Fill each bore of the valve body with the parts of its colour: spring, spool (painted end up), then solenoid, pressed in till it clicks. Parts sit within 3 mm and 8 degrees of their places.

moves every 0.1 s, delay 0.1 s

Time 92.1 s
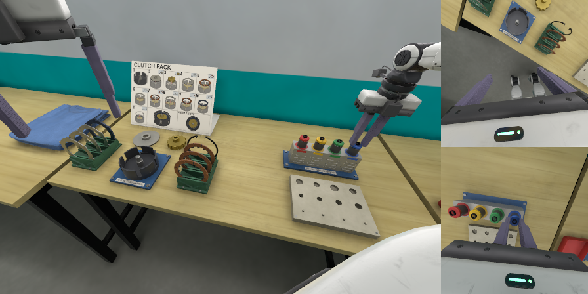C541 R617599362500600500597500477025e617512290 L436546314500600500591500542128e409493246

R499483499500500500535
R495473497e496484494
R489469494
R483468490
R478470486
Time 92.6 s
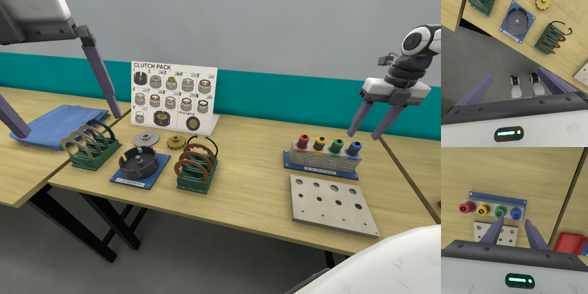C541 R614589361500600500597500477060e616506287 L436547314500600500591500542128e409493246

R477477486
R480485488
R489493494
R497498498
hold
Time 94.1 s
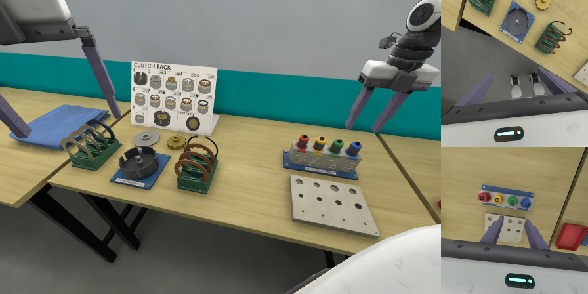C541 R604578355500600500597500477060e615499281 L436547314500600500591500542128e409493246

done
